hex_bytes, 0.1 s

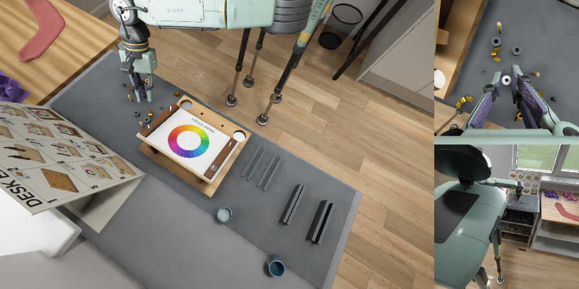R -209 549 396, -7 93 -35, -98 -1 18, 16. Base. Camera 1375, 4 92 38, 100 -5 0

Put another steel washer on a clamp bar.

7F98037EE7F589E834E14800800800
